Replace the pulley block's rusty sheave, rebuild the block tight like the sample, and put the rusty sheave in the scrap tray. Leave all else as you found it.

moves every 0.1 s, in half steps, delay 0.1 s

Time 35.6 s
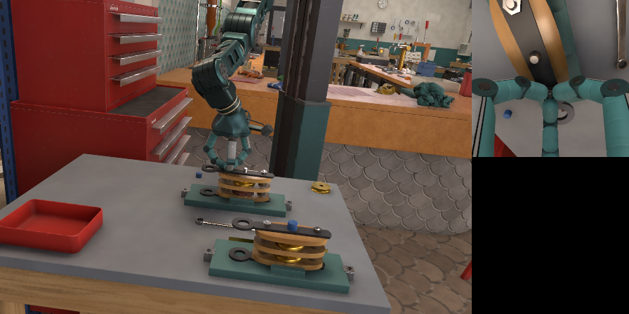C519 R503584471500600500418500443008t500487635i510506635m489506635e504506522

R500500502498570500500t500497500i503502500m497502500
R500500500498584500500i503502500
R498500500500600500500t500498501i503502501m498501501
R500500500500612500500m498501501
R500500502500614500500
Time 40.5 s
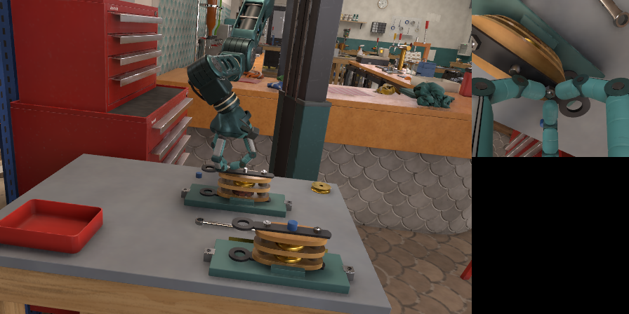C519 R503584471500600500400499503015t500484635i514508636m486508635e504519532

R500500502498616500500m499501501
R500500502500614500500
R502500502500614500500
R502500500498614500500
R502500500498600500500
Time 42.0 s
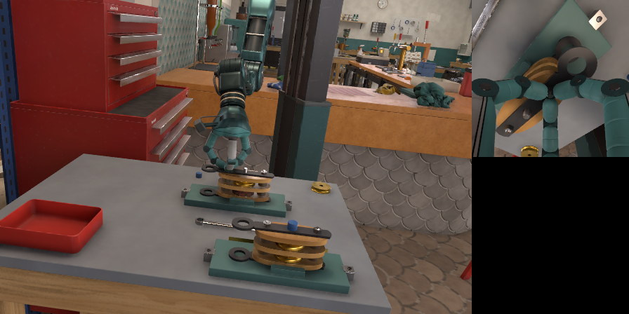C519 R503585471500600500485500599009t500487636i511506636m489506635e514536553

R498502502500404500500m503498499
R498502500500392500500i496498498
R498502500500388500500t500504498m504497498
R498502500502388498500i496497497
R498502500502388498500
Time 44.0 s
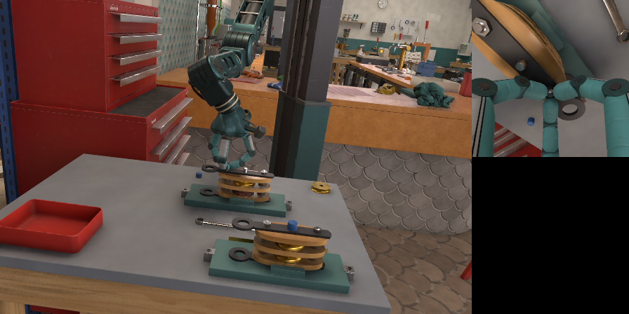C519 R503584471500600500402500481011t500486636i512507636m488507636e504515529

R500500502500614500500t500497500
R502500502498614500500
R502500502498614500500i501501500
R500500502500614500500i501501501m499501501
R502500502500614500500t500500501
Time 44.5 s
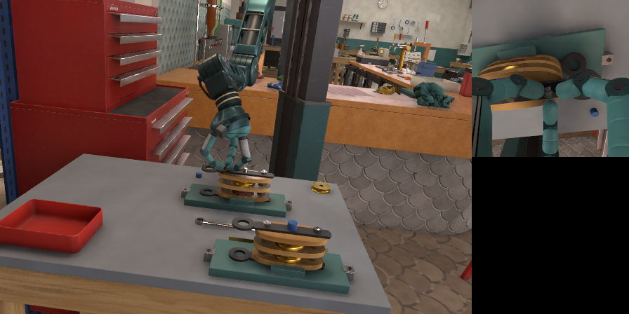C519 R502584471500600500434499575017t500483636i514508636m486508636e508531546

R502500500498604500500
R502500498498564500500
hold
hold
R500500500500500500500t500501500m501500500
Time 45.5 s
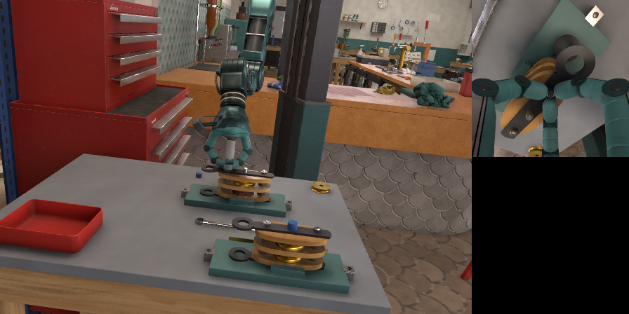C519 R503585471500600500493500600011t500487637i512507636m488507637e514536553

R498502502502406500500t500507495i491495493m509495493
R498502500500388500500
R498500500500384498500i491495493m509495493
R498500500500382498500t500507495
R498502500500382498500i490494492m510494492
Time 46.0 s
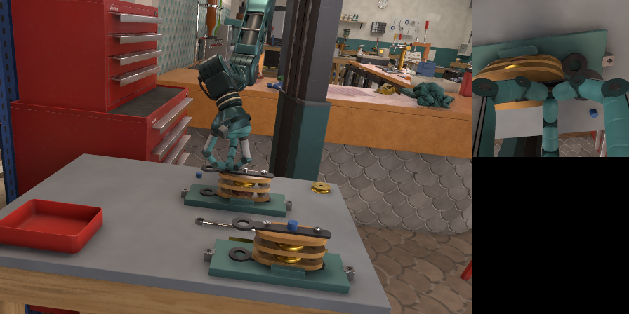C519 R503585471499600500419499558008t500488635i511506635m489506635e508531546

R498502500500384500500t500508494i489494491m511494491
R498500500502388500500i488493491
R500500500502402500500t500509494m512493491
R500500500502416500500i487492490m513493490
R500500500502428500500t500510493i487492489m513492489
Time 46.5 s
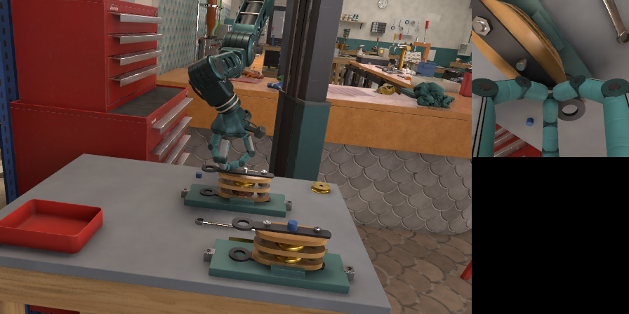C519 R503584471500600500406500465008t500488635i511506635m489506635e504515529

R500500500502452500500
R500500500500478500500
Rt500509494i488493490m512493490
R500500500500500500500
hold
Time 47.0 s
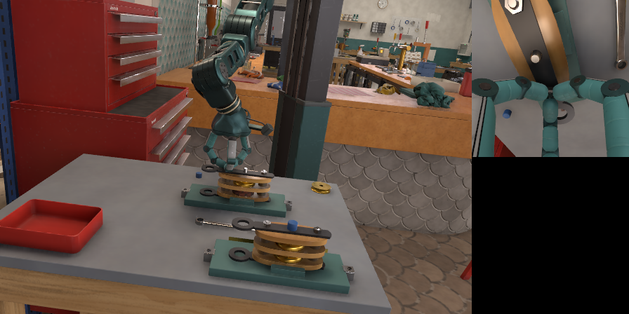C519 R503584471500600500421500439008t500488635i511506635m489506635e504504521

hold
Rt500507495i490494492m510494492
R500498500500506500500t500503498i496497497m504497497
R500498500500534500500t500499500i501500500m499500500
R500500500500564500500
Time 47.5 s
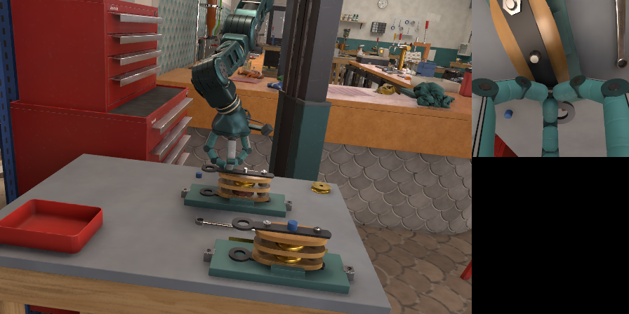C519 R503584471500600500418500443008t500488635i511506635m489506635e504504521

R500500500498582500500t500498500i502501500m498501500
R498500502500598500500t500497500i503502500m498501500
R498500502500610500500t500497500m498501500
R500500502500614500500m498501500
R502500502498614500500t500498501i501501501
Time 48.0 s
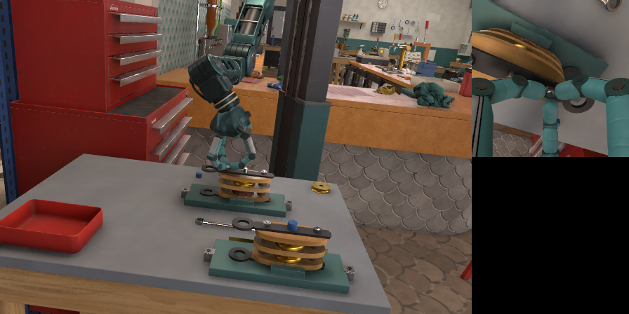C519 R502584471500600501403499525014t500484635i514508635m487507635e505523536

R502500502498614500500i501501501m498501501
R502500502500614500500
R502500500500612500500
R500500498498600500500
R502500498498558500500
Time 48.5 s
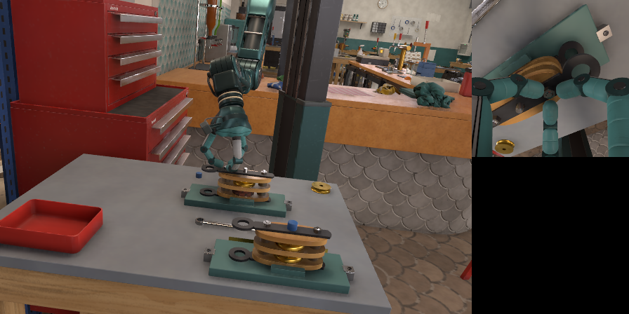C519 R503584471500600501471499596017t500483636i515508636m485509636e512535551

R502500500500520500500
hold
hold
R500502500500510500500t500504500i497498500m503498500
R500502500500520500500t500505500m504498500
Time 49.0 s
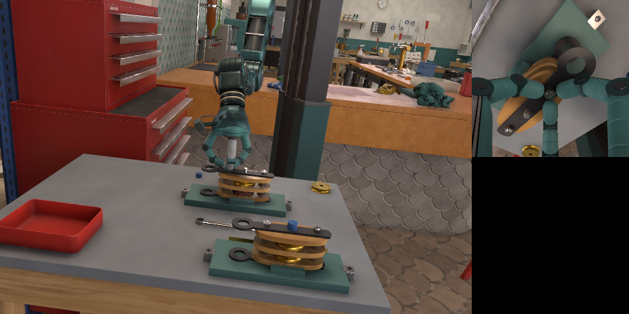C519 R503584471500600500489500599017t500483636i515508636m485509636e514536553

R500502502500508500500i496498500m504498500
R500500502500484500500t500505497i493496496m507496495
R500502502500444500500t500508494i489494492m511494491
R500502502500406500500t500505496i494496495m507496495
R498502500500388500500t500506496i493496495m507496495
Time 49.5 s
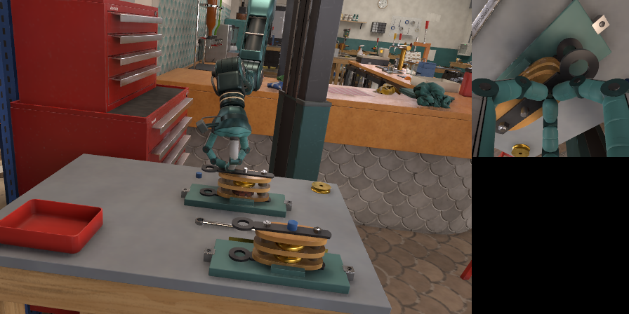C519 R503584471500600500469500595008t500487636i511506635m489506635e513536552

R498502500500384500500i492495494m508495495
R498502500500382500500t500507496
R498502500502382500500i491494494m509495494
R500502500502384500500t500508495i490494493m510494493
R500502500502388498500i489494492
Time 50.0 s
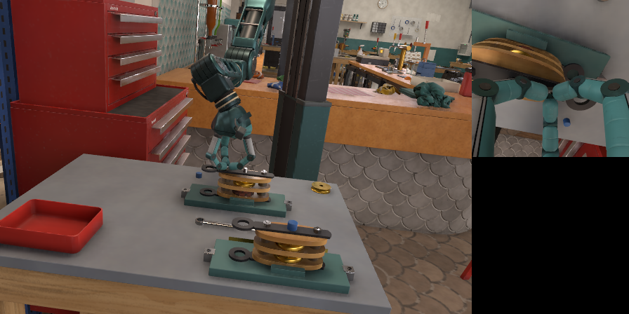C519 R503584471499600500402499519008t500488636i511506635m489506635e506526539

R500502500502400498500t500509494m511493492
R500502500500414500500i488493491m512493491
R500502500500426500500i489493491m511493492
R500502500500454500500
R500502502500482500500i489493492m510494493
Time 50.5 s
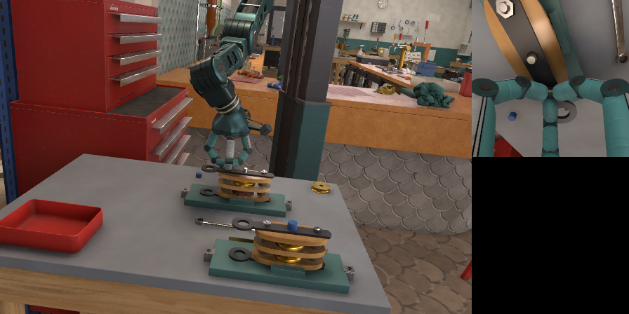C519 R503584471500600500418500442008t500488636i511506635m489506636e503507523

Rt500508495i490494492
hold
Rt500506496i492495494m508495495
R500500502t500502499i497498498m503498498
R500500500500504502500t500499500i501500500m499500500
R500500500500530502500
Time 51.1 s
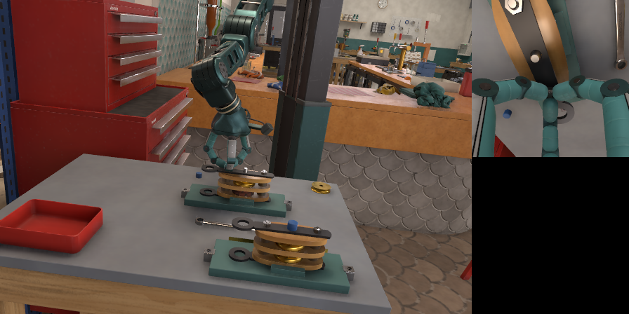C519 R503584471500600500420500440008t500488636i511506636m489506636e504505521

R500500500500562500500t500497500i502501500m498501500
R498500502500582500500t500497500i503502500m497501500
R498500500500596500500t500496500i503502500m497502500
R500502500498608500500
R500502502498614500500i502501501
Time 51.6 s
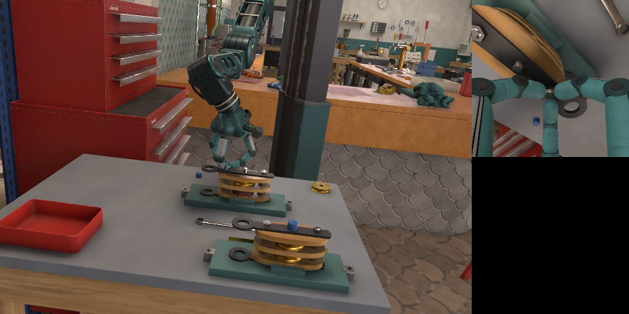C519 R502584471499600500400499491014t500484636i513508636m487508636e504519532

R500500504500614498500t500499501m499501501
R500498502500614498500
R502500502500614500500
R502500500500614502500
R502500500498604500500
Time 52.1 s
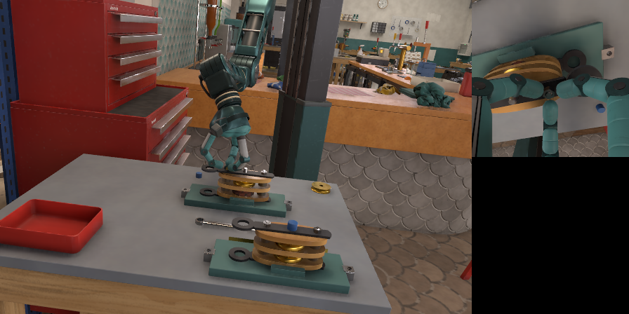C519 R502584471500600501442499582018t500482637i515509636m485509637e510533549

R502500498498564500500
R502500500
hold
hold
R500502502500500500500t500504500i497498500m503498500
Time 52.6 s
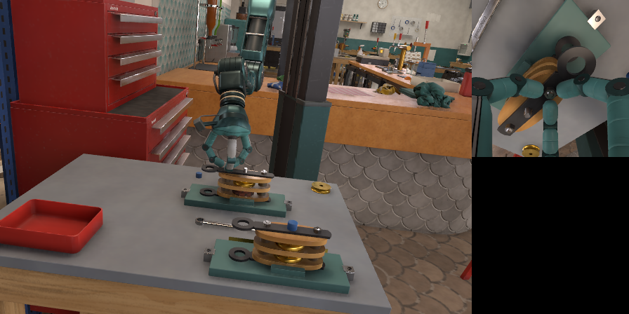C519 R503584471500600500488500599018t500482637i515509636m485509637e514536553

R500504502t500506500i496498500m505497500
R500502500500494500500
R500500500500480500500t500506496i492496495m508495494
R500500500500444500500t500510492i486492488m514492487
R498502500500410500500t500510491i486492488m514492487
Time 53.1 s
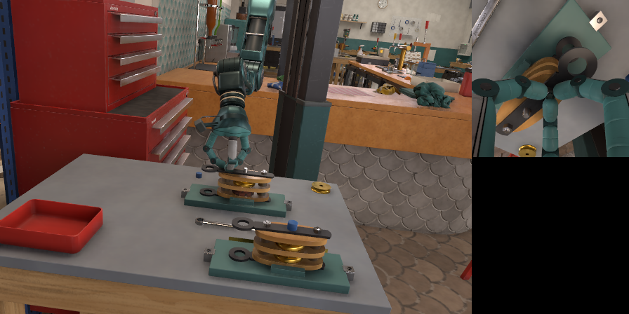C519 R503584471500600500477500597008t500487636i511506636m489506636e512535552

R498500500500392500500t500508495i489494492m511494492
R498500500500388500500t500508494i489494491m511494491
R498500500502388500500i488493491m512493491
R498500500502390500500i489493491m511493491
R498500500500390498500i489494492
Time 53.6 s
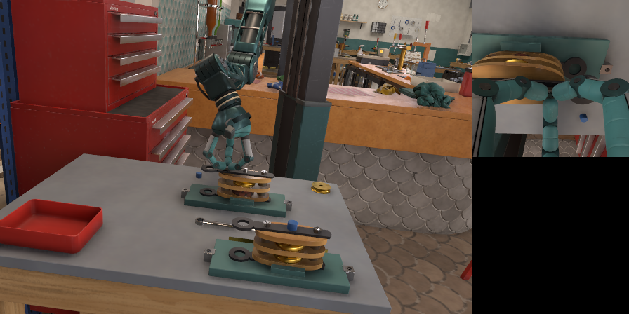C519 R503584471499600500410499544008t500488636i511506635m489506636e506528542

R500500500500390498500t500507495i490494492m510494492
R500500500502402500500
R500500500502414500500i491494493m509494493
R500500500500430500500t500506495
R500500500500460500500
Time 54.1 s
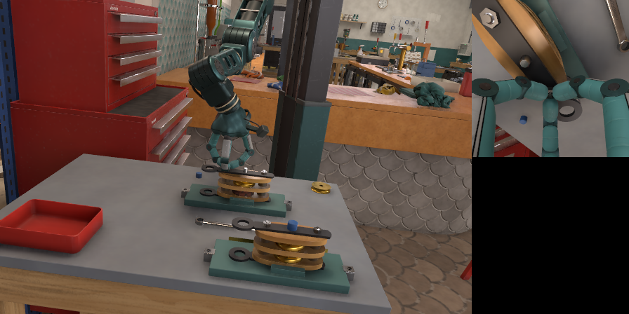C519 R503584471500600500414500449008t500488636i511506635m489506636e504506522

R500500500500486500500t500505497i493496495m507496495
Rt500504497i494496495m506496495
hold
Rt500503498i496497497m504497497
Rt500501499i499499499m501499499
R500498500500510500500t500499500i501500500m499500500
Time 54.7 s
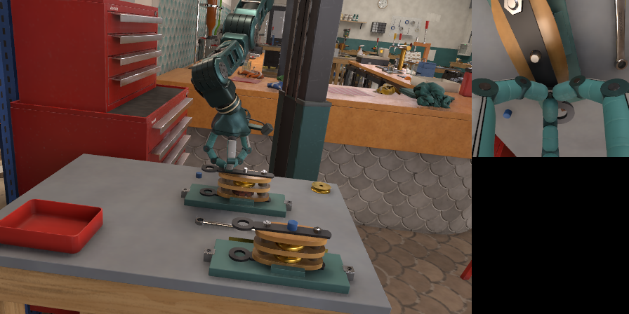C519 R503584471500600500420500440008t500487635i511506635m489506636e504504520

R500498500500542500500t500498500i502501500m499501500
R498500502500570500500t500497500m498501500
R498500502500588500500t500497500i503502500m497502500
R500500502500602500500
R500500502500612500500t500498500i502501500
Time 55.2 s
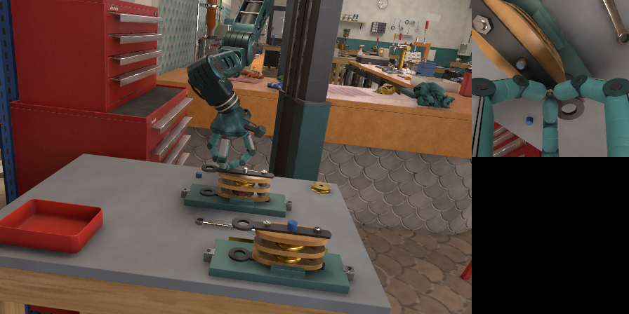C519 R502584471500600500402500480012t500485635i512507635m488507636e504517530

R500500502500614500500t500499501i502501501m498501501
R500500500500614500500t500499501
R502500502498614500500
R502500502498614500500
R502500502500614500500
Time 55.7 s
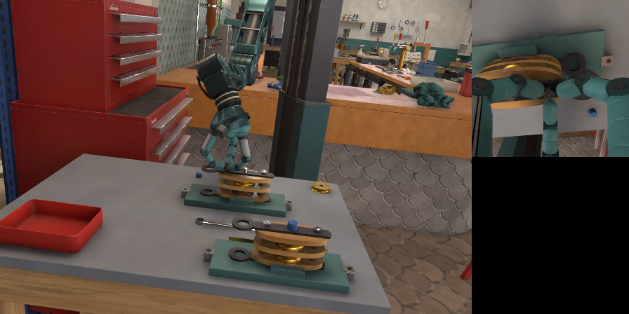C519 R502584471500600501432499574018t500483636i515509636m485509637e509532547

R502498498500590500500
R502498498498544500500
hold
hold
R500502500500500500500t500503500i498499500m503498500
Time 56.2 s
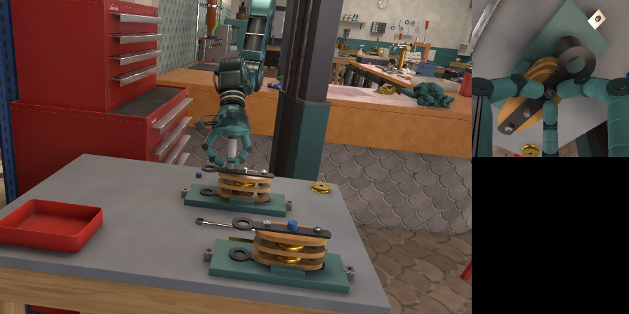C519 R503584471500600500488500599018t500483636i515509636m485509637e514536553

R500504502t500505500i496498500m505497500
R500502502500494500500t500505500
R500500500500480500500t500502498i497498498m504498497
R500500500502444500500t500507494i490494492m510494491
R498502500502410500500t500508494i490494492m511494491
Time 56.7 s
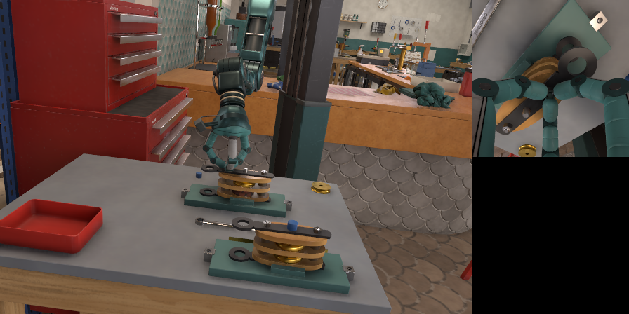C519 R503584471500600500482500598010t500487636i512507636m489507637e513536553

R498500500500392500500t500506497i492496495m508496495
R498500500500390500500t500506496i492495494m508495494
R498500500500388500500t500507496i491495494m509495494
R498502500500388498500i491494493m509495493
R500502500500390498500t500508495i490494492m510494492
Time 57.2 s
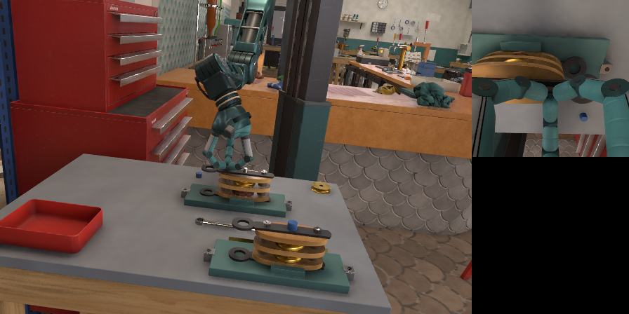C519 R503584471499600500410499544008t500487635i511506635m490506635e506528542

R500502500500392500500
R500502500502400500500t500508494i489493491m511494491
R500502498502410500500
R500500500500430500500t500509494i487492490m512493491
R500500500500462500500t500510493i487492489m513492490
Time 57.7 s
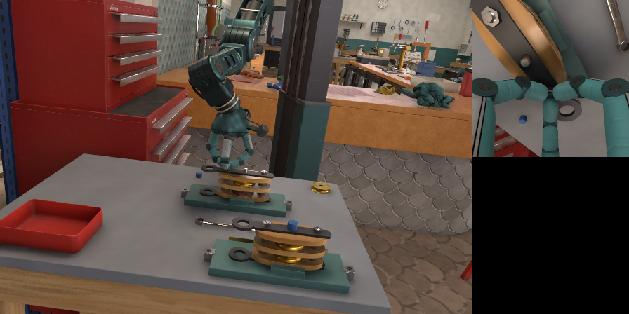C519 R503584471500600500411500454008t500487635i511506635m490506635e503510524

Rt500508495i490494492m510494493
Rt500507495m509495493
Rt500506496i491494493m509495494
Rt500504498i494496496m505497497
R500500500500500500500t500501499i499499499m501499499
R500500500500514500500t500499500i501500500m499500500
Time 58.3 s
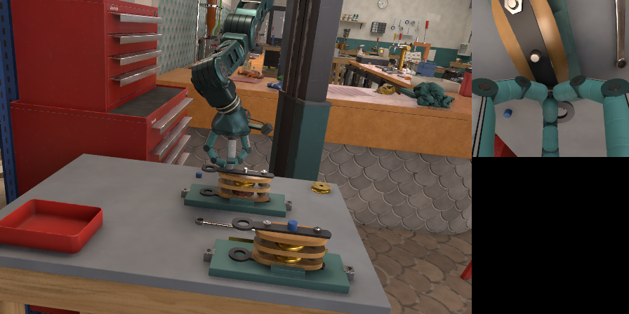C519 R503584471500600500420500440008t500487635i511506635m490506636e504504520

R500500500500546500500t500498500i502501500m498501500
R500500500500574500500t500497500i503502500m498501500
R500500502500594500500t500497500i503502500m497502500
R498500502498606500500
R500500502498612500500t500498500m498501500
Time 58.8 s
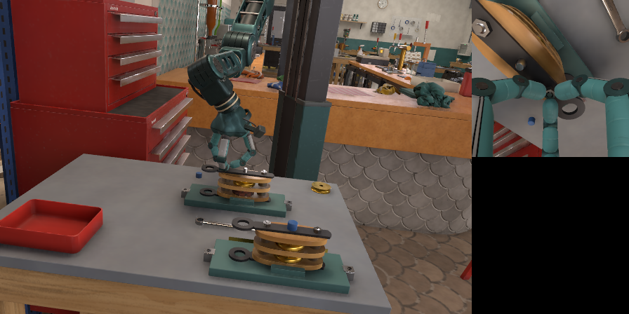C519 R503584471500600500401500483013t500485635i513508635m488507636e504517531

R500500502500614500500t500499501i501501501m498501501
R500500502500614500500t500499501
R502500500500614500500
R502500500500614500500
R502500500498614500500
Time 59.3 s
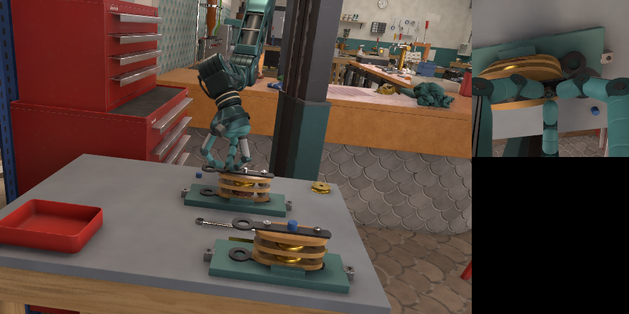C519 R502584471500600501436499577017t500483636i515508636m485509636e509532547

R502498500498582500500
R502498500498536500500
hold
hold
R500502500500502500500t500501500m501499500
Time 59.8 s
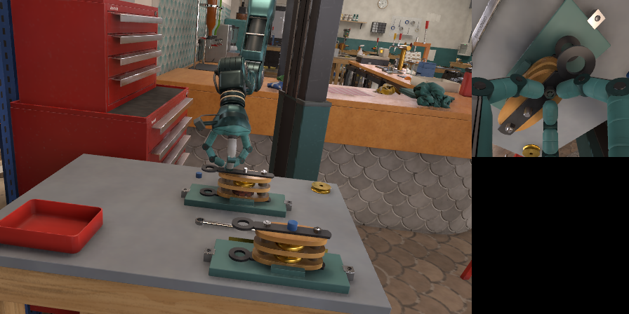C519 R503584471500600500488500599018t500483636i515509636m485509636e514536553

Rt500505500i496498500m504498500
R500502502500496500500
R500502502502480500500t500504500m504498500
R500502502502444500500t500505497i493496496m507496495
R498500500500410500500t500503497i495497496m505497496
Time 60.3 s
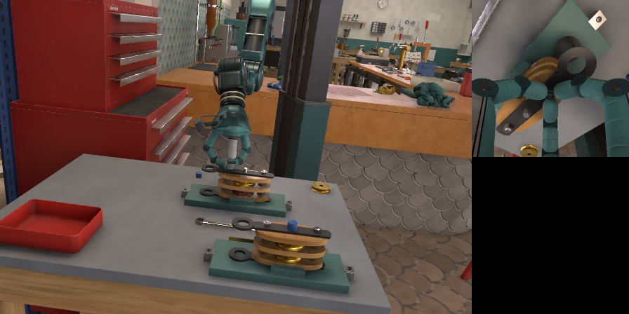C519 R503584471500600500483500599010t500487636i512507636m488507637e513536552

R498500500500392500500t500503498i497498498m504498497
R498500500500388500500
R500500500500388500500t500504498i496497497m505497497
R500500500500388498500i495497497
R498500500502388498500t500505498
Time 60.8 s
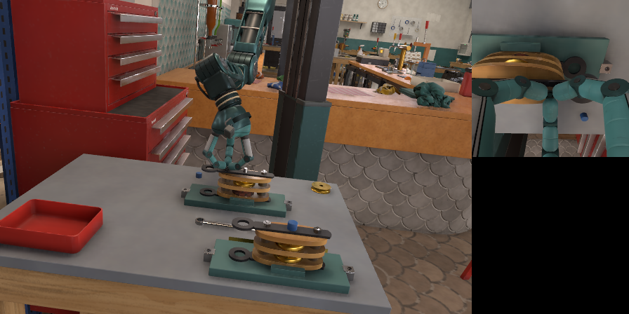C519 R503584471499600500411499546008t500487636i511506636m489506636e507528542

R500500500500390500500t500505497i494496496m506496496
R500500500500400500500i493496495
R500502500500410500500t500506496m507496495
R500502500500428500500i492495494m508495494
R500502500500460500500t500507496m509495494
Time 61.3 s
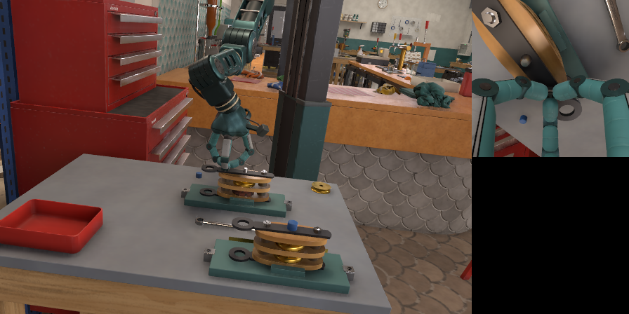C519 R503584471500600500411500454008t500488636i511506636m490506636e504511525

Rt500507495i491494493m509494493
hold
hold
R500500500t500504497i494496496m506497496
R500498500500508500500t500501500i499499500m501499500
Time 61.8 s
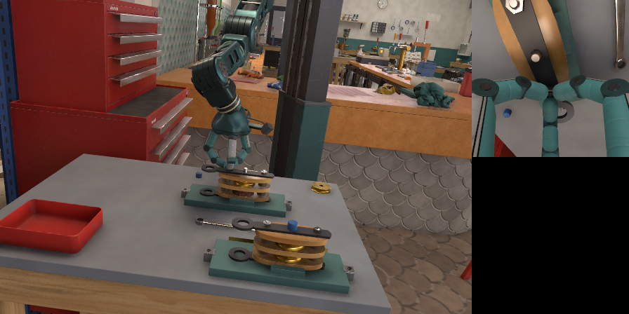C519 R503584471500600500421500439008t500488636i511506636m490506636e504505521

R500500500500538500500t500499500i501500500m499500500
R500500500500568500500t500498500i502501500m498501500
R500500500500590500500t500497500i503502500m498501500
R498500500500604500500t500497500i503502500m497502500
R500502502500612500500t500497500i503502500m497502500
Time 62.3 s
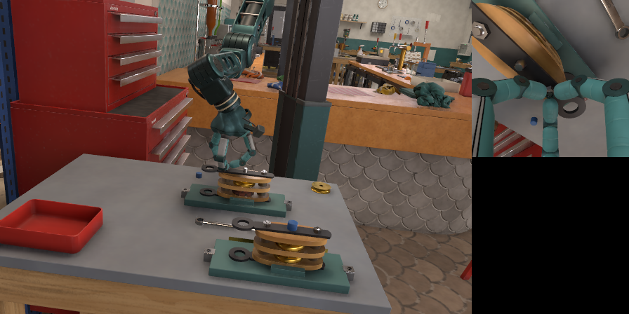C519 R503584471500600500401500487012t500485636i513507636m488507636e504516530

R502500502498614500500
R502500502498614500500
R500500502500614500500t500499501i501500501
R500500502500614500500
R502500500498612500500
